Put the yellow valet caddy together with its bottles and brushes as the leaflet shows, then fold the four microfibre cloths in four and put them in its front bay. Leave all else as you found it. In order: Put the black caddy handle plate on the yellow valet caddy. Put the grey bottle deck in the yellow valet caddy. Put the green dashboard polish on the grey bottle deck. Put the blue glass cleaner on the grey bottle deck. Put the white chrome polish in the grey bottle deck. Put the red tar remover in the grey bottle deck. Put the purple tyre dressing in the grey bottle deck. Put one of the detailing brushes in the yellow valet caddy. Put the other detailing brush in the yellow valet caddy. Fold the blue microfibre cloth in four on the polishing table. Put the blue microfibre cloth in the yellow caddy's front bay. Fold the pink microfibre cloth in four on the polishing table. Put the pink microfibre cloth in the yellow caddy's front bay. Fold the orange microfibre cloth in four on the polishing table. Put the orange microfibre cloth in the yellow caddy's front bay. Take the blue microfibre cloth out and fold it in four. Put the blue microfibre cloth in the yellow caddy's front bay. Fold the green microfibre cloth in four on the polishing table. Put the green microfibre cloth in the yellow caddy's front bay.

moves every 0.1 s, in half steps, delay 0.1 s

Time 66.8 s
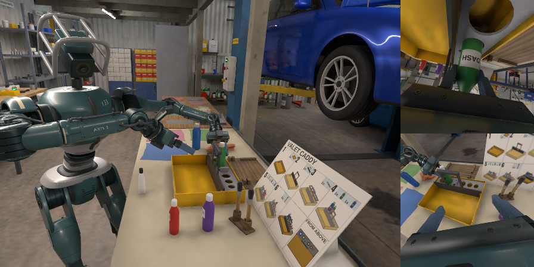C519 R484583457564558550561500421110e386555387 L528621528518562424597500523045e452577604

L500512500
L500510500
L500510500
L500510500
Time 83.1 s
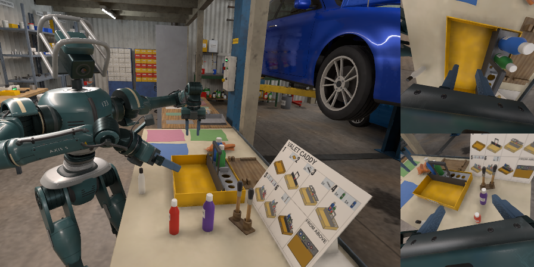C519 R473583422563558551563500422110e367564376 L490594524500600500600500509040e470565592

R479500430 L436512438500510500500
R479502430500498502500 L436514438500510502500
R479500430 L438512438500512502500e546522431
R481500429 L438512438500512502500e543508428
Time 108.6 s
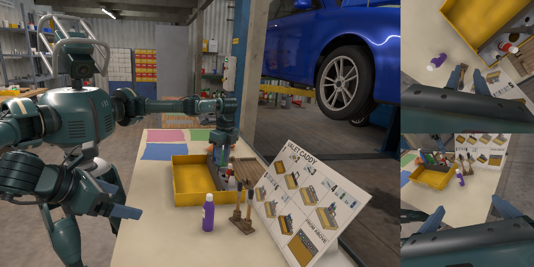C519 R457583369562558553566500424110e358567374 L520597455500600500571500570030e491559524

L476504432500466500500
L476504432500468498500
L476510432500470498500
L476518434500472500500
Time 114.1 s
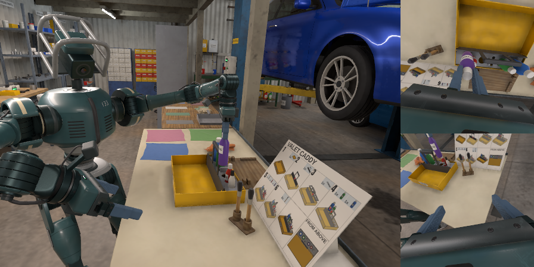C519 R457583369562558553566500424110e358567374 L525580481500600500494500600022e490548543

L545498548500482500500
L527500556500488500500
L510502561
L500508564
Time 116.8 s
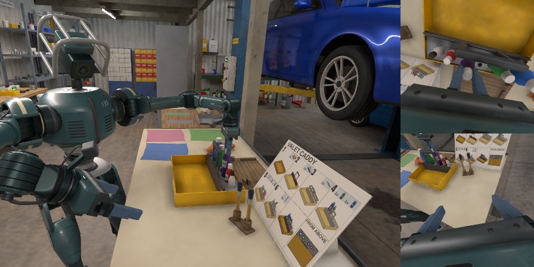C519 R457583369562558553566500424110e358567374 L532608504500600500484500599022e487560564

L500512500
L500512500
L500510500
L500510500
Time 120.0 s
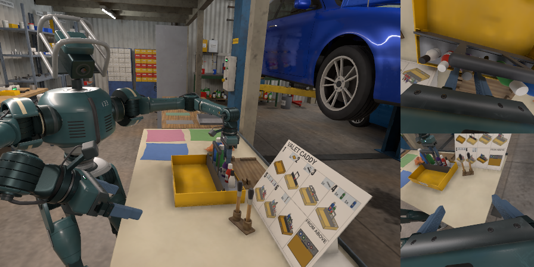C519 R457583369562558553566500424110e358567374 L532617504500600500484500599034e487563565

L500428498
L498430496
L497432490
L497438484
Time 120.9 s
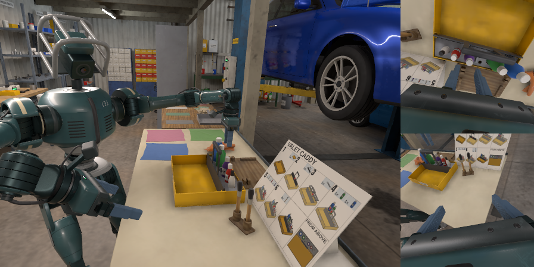C519 R457583369562558553566500424110e358567374 L531596502500600500484500599034e488557561

B501499500
B506495500
L500500498 B514488500
L500500496 B524480500
B533473500
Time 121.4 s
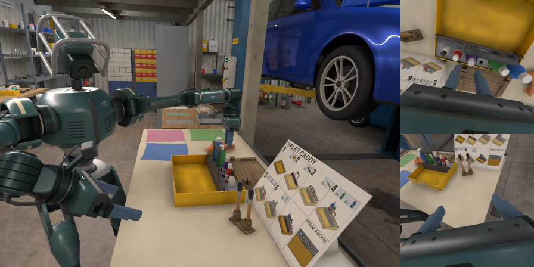C519 R458582367562558553566500424110e359567370 L531596499500600499484501599034e489557558

B537469500
B537469501
B532473501
B524480500
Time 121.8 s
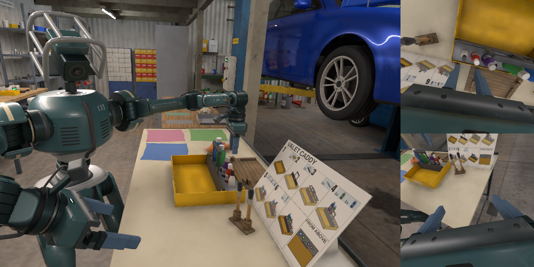C519 R461583348562558553566500424110e362567352 L535596480500600500484500599034e492557540

B514488500
hold
hold
hold
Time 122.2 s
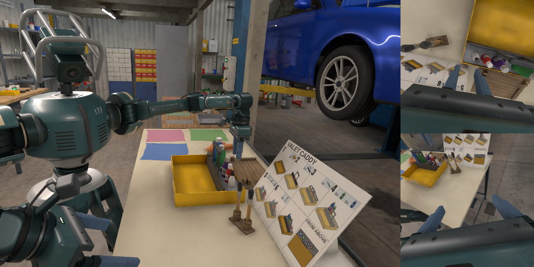C519 R463583338562558554566500425110e364567343 L536596471500600500484500599034e494557531

hold
hold
hold
hold
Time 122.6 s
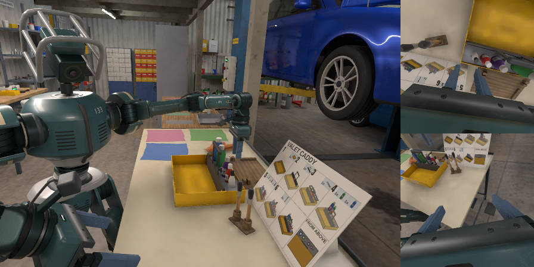C519 R463583339562558554566500425110e364567343 L536596472500600500484500599034e493557531

L499504470500500500503
L500508440
L501510424
L501508426
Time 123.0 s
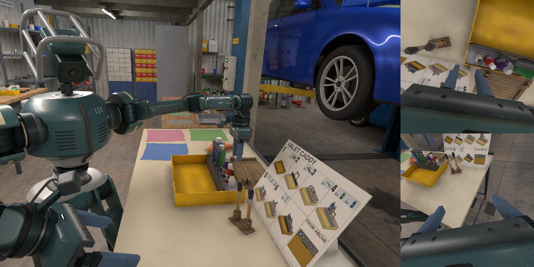C519 R463583339562558554566500425110e364567343 L536597466500600500484500599037e495556527

L501508428
L501508428
L499510426
L500508432
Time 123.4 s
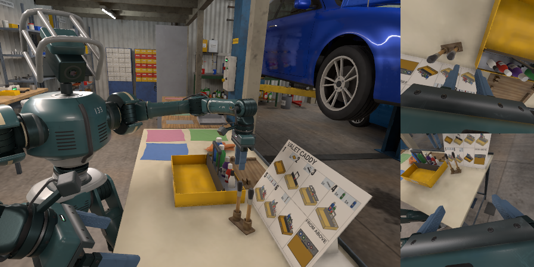C519 R463583339562558554566500425110e364567343 L536598450500600500484500599037e497556513

L500504456
hold
hold
hold
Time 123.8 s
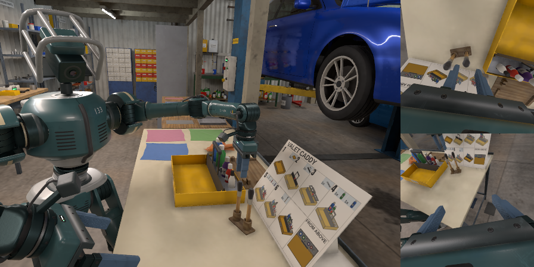C519 R463583339562558554566500425110e364567343 L536600441500600500484500599037e497556504

hold
hold
L500518500
L500534500
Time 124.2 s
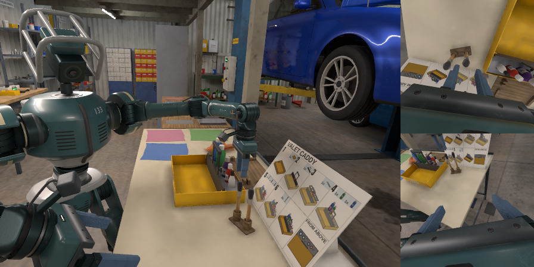C519 R463583339562558554566500425110e364567343 L536600441500600500484500599037e497556504

L500544498
L500542498
L500544498
L500544500
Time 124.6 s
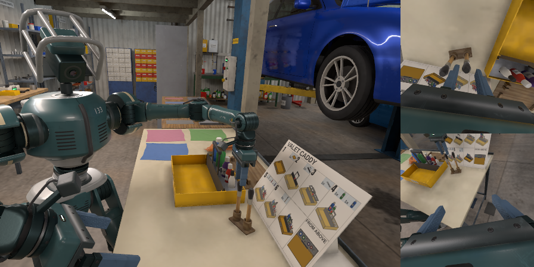C519 R463583339562558554566500425110e364567343 L536608440500600500484500599037e498559505

L500542500
L500538500
L500524498
hold
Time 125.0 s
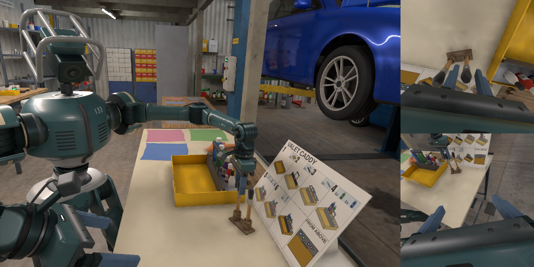C519 R463583339562558554566500425110e364567343 L536617440500600500484500599037e498563505

hold
hold
L500500500500500500495
hold
L500500500500500500495
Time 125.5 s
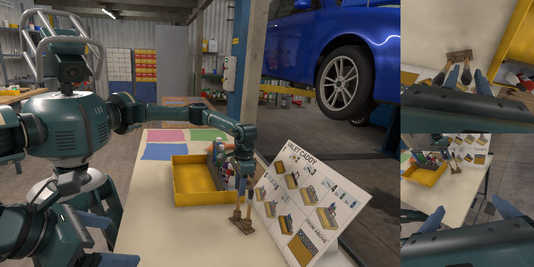C519 R463583339562558554566500425110e364567343 L536617440500600500484500599032e498564505

hold
L500500500500500500495
hold
L500500500500500500495
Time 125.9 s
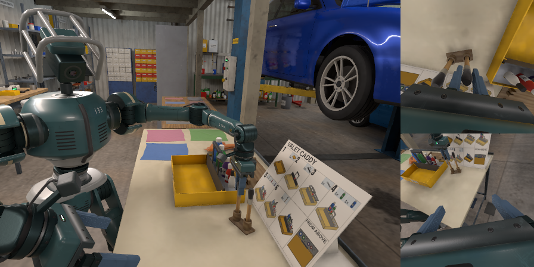C519 R463583339562558554566500425110e364567343 L536617440500600500484500599022e498564505

hold
L500500500500500500495
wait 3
L500472500
L500446500
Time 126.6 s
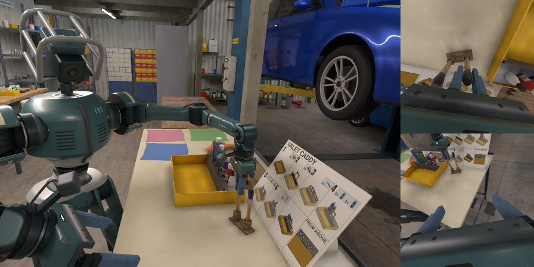C519 R463583339562558554566500425110e364567343 L536617440500600500484500599021e498564505

L500430502
L499436506
L502438516
L503440528
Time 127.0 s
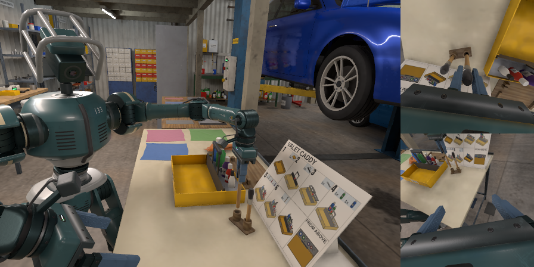C519 R463583339562558554566500425110e364567343 L536603441500600500484500599021e498559505

L503440532
L501442534
L501446536
L502452542
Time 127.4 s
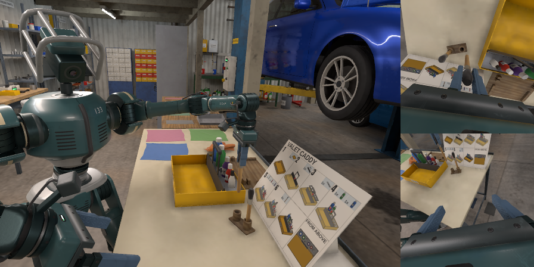C519 R463583339562558554566500425110e364567343 L536591448500600500484500599021e497554509

L499462550e494480539
L497472558
L498478560
L498478560
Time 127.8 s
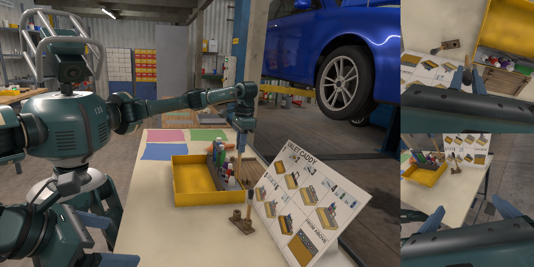C519 R463583339562558554566500425110e364567343 L536584459500600500484500599021e496550517

L498476562
L498476562
L496480563
L494486565
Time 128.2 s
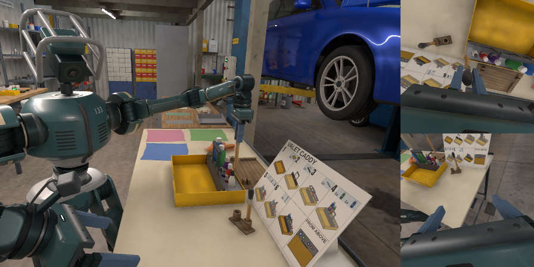C519 R463583339562558554566500425110e364567343 L536579472500600499484501599021e494550527

L492492565
L490494565
L488498565
L488498565
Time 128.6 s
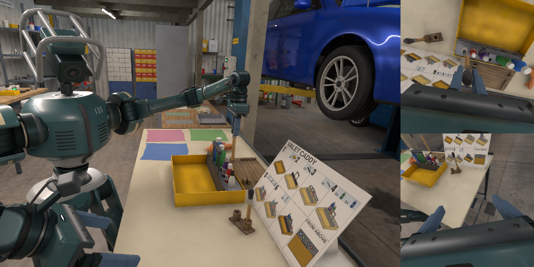C519 R463583339562558554566500425110e364567343 L534577485500600500484500599021e491552537

L490498565
L490498565
L488498565e472500545
L488498565e468494545
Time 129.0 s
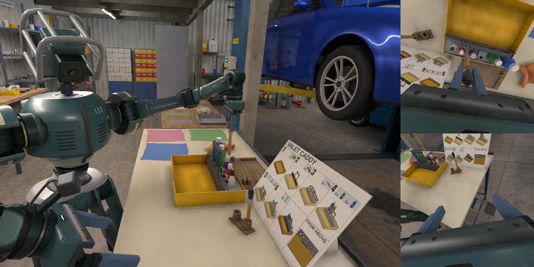C519 R463583339562558554566500425110e364567343 L532577499500600500484500599021e486555547

L486504564e466500545
L484512562e470510541
L481522556502500500500e470520539
L478530548e471528535
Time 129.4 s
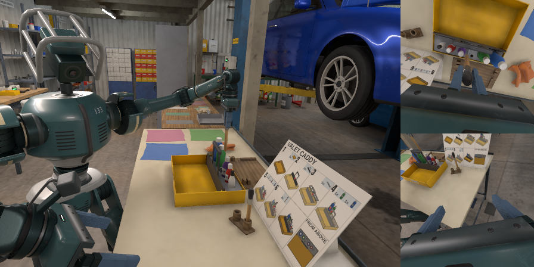C519 R463583339562558554566500425110e364567343 L529579512500600500484500599021e479555556

L481546530
L485558513
L488566505
L492566503
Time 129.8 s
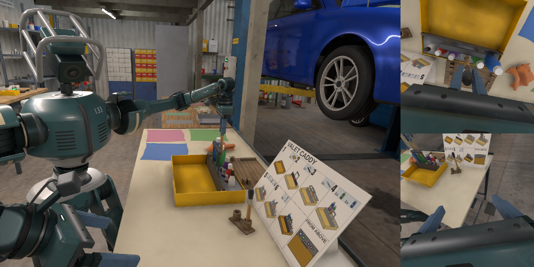C519 R463583339562558554566500425110e364567343 L525589517500600501484500599021e474562563

L494566501
L496562500
L498538500
L500514500
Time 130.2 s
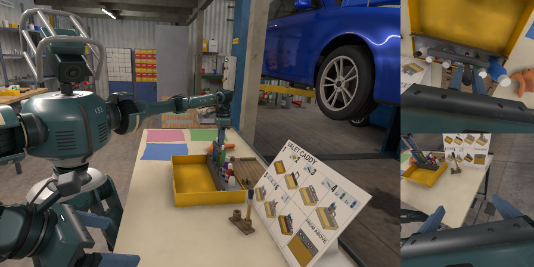C519 R463583339562558554566500425110e364567343 L524602518500600501484499599021e471567566

hold
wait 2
L500502500
L502506500
L502510502
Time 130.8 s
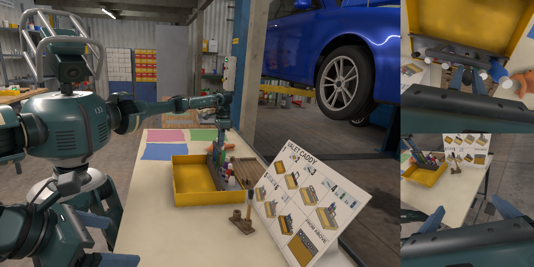C519 R463583339562558554566500425110e364567343 L524603518500600500484500599021e471567566

L502512502
L502512500
L500512500
L500512500
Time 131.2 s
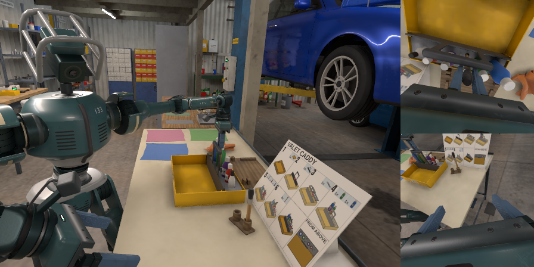C519 R463583339562558554566500425110e364567343 L525605518500600500484500599021e470568566

L500512500
L500512500
L500512500
L500512500
